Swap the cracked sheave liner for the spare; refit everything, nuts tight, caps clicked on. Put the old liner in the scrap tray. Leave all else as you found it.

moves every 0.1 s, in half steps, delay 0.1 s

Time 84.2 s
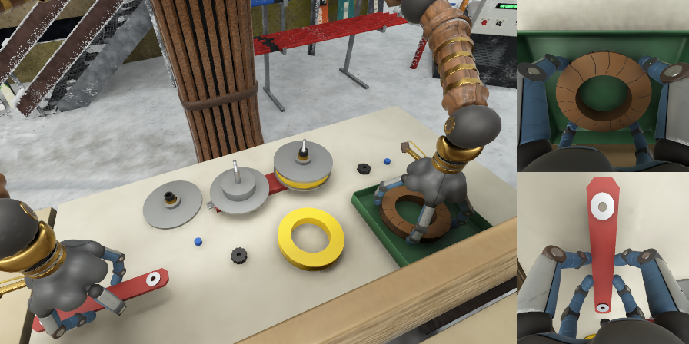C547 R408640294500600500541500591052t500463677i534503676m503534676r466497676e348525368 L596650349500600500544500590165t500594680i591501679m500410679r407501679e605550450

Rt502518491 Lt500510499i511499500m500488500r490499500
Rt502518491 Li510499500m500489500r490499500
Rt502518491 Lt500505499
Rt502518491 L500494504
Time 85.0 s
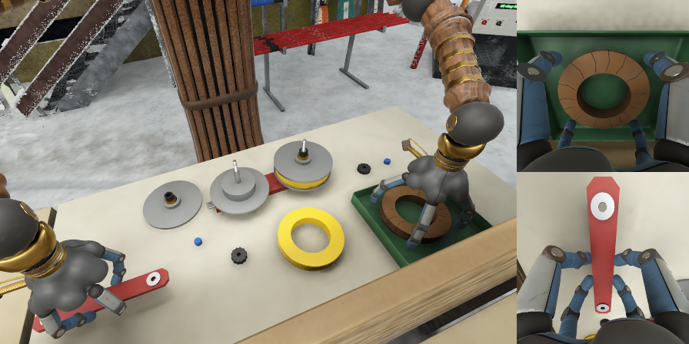C547 R408640294500600500541500591052t500463677i534503676m503534676r466497676e348525368 L596648349500600500543500590188t500604679i603500679m500396679r396501679e605549450

Rt502518491 L471446497e500474489
Rt502518491 L439456491e490478475
Rt502518491 L410474484500500500500e477492461
Rt502518491 L390490479e465502452
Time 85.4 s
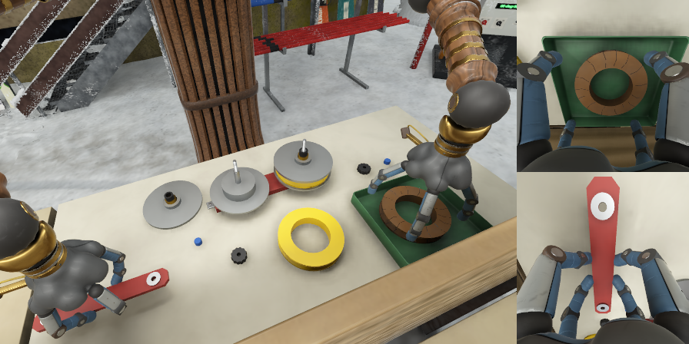C547 R408640294500600500541500591052t500463677i534503676m503534676r466497676e348525368 L589636348500600500543500590189t500604679i603500679m500396679r396501679e607544449

Rt502518491 L382498478e458508447
Rt502518491 L384498479e454510446
Rt502518491 L384498479e451506444
Rt502518491 L383498480e445508442
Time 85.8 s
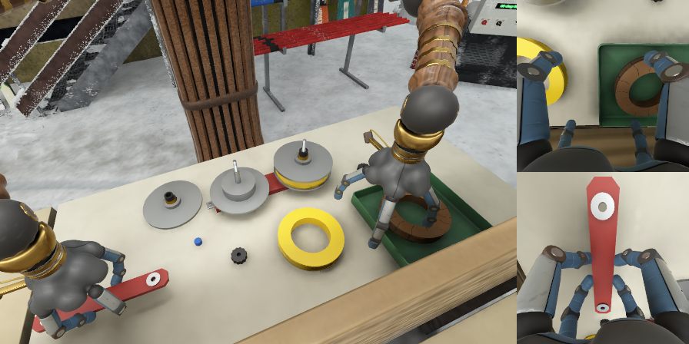C547 R408641294500600500541500591052t500463677i534503676m503534676r466497676e348525368 L564635342500600500543500590189t500604679i603500679m500396679r396501679e599544439

Rt502518491 L383498480e441510443
Rt502518491 L388500480e438508444
Rt502518491 L396500481e437510448
Rt502518491 L410502484e442510456
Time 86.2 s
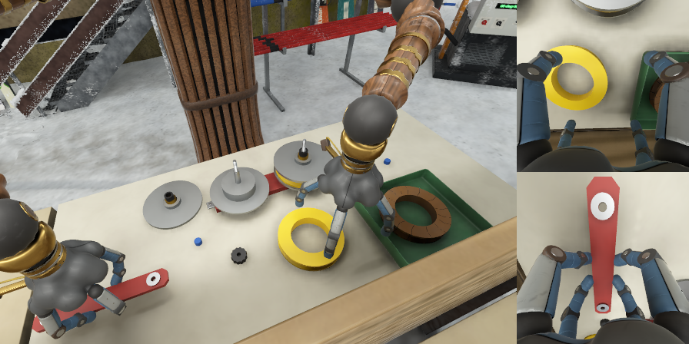C547 R408640294500600500541500591052t500463677i534503676m503534676r466497676e348525368 L539635337501600500543499590189t500604679i603500679m500396679r396501679e588545428

Rt502518491 L439506491e457506468
Rt502518491 L467510498e472510483
Rt502518491
Rt502518491 L499500504
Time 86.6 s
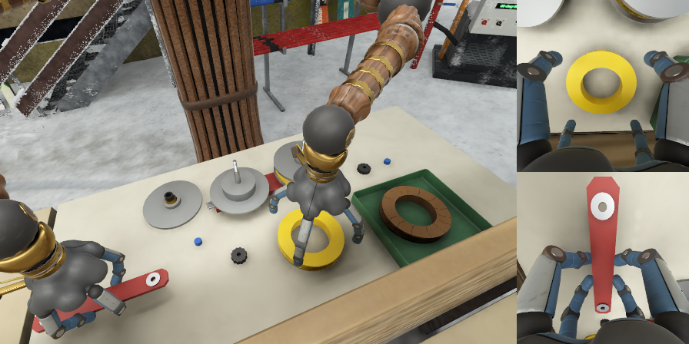C547 R408640294500600500541500591052t500463677i534503676m503534676r466497676e348525368 L524636334501600501543499590189t500604679i603500679m500396679r396501679e579546421

Rt502518491
Rt502518491
Rt502518491 L502502501
Rt502518491 L503514499
